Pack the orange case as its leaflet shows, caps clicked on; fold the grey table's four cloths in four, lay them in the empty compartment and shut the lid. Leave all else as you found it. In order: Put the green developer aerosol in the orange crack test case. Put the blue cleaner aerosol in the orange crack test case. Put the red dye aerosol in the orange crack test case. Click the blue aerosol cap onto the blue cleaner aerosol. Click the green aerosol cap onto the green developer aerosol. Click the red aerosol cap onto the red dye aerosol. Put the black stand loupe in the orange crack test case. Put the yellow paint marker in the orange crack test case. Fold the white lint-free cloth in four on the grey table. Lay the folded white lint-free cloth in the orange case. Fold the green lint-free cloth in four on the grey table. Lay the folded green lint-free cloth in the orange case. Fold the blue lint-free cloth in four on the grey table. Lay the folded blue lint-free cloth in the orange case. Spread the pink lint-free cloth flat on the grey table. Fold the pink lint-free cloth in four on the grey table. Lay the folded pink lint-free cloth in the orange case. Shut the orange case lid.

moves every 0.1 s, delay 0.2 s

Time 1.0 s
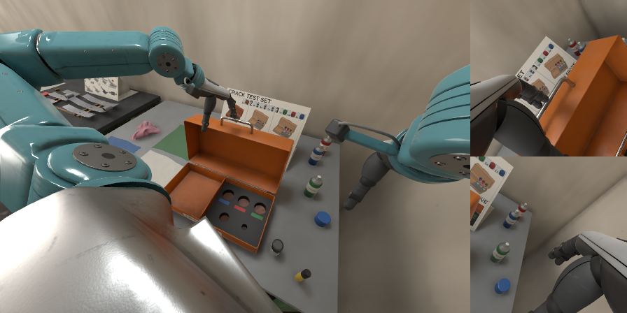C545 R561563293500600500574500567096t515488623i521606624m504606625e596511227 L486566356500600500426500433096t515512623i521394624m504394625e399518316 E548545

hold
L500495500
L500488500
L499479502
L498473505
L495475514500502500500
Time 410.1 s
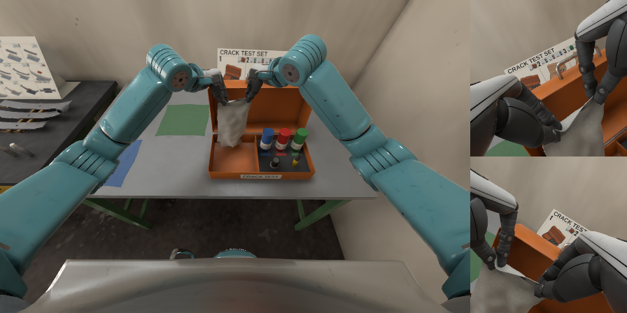C554 R509573364467594513490482598000t514539626i517551626m505549627e578570296 L490576364538592512488518402000t511462625i520454624m504449626e418571294 E500554

hold
hold
hold
hold
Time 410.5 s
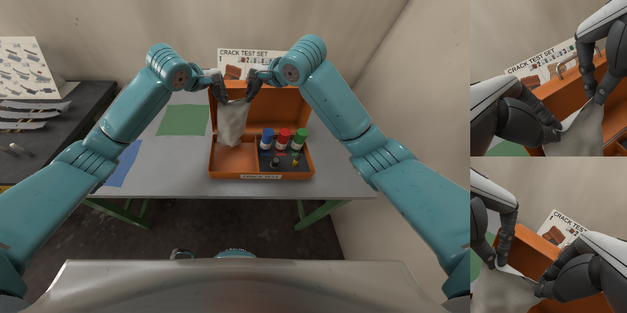C554 R509574364468594513490482598000t514539626i517551626m505549627e578570296 L490576364538592512488518402000t511462625i520454624m504449626e418571294 E500554

hold
hold
hold
hold
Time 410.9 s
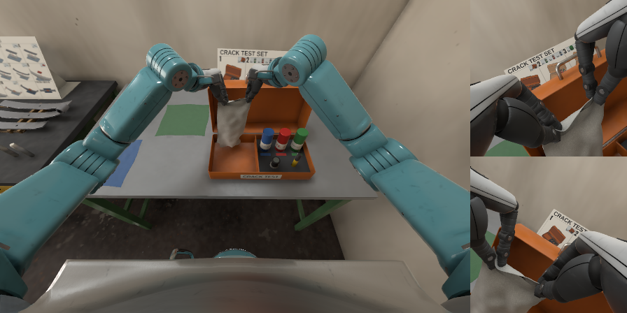C554 R509574364468594513490482598000t514539626i517551626m505549627e578570296 L490576364538592512488518402000t511462625i520454624m504449626e418571294 E500554

hold
hold
hold
R500503500 L500503500
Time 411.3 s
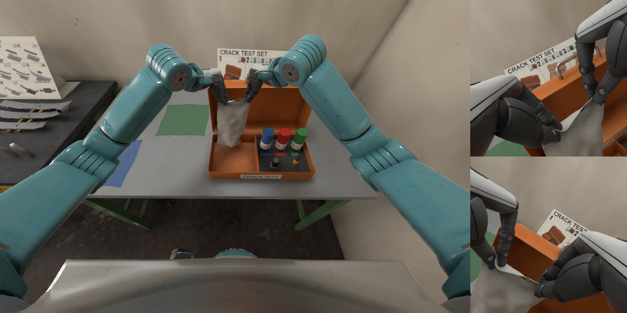C554 R509574364468594513490482598000t514539626i517551626m505549627e578570296 L490576364538592512488518402000t511462625i520454624m504449626e418571294 E500554

R500506500 L500507500
R501511500 L500511500
R501514500 L500513500
R500516499 L500516499
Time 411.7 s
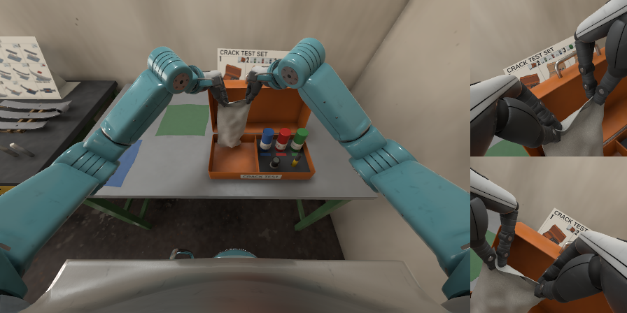C554 R509575364468594513490482598000t514539626i517551626m505549627e578571295 L490578364538592512488518402000t511462625i520454624m504449626e418572294 E500554

R500516497 L500517497
R500516494 L500516495
R500515492 L500515493
R500514489 L499514491
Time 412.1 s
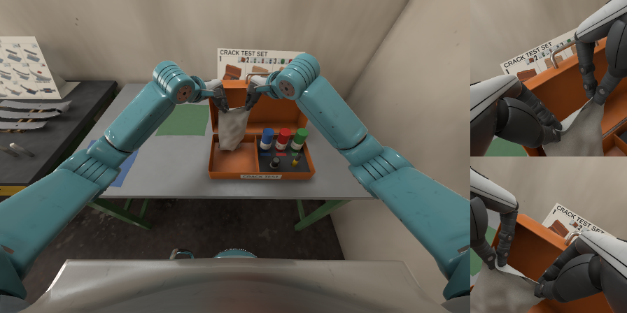C554 R509582363468594513490482598000t514539626i517551626m505549627e579574293 L490585363538592512487518402000t511462625i520454624m504449626e417575292 E500554

R499513488501500500500 L499514489501500501500
R500513487 L500512487
R500512487501500500500 L500512487501500500500
R500511486501500500500e508507491 L500512487
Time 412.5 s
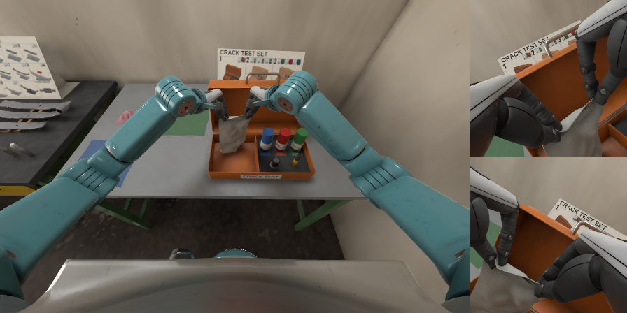C554 R509588359468593514490481598000t514539626i517551626m505549627e581578289 L490591359537592513487518403000t511462625i520454624m504449626e416579288 E500554

R500512486 L500512487501500500500
R500511486501500500500 L500511487
R500511486 L500511486501500500500
R500511486 L500511486
